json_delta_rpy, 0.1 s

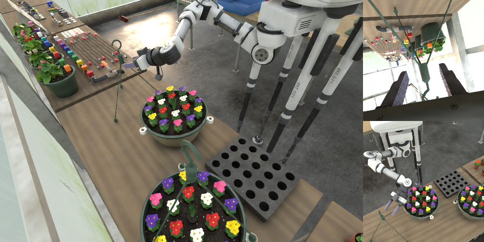R 834 -181 1119, 61 -71 -35, 76 65 2, 56. Base. Camera 910 635 1557, -23 -64 -73, -92 39 -5

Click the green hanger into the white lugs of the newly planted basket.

{"arm": {"position": {"x": 0.2, "y": -0.7, "z": 0.1}}}
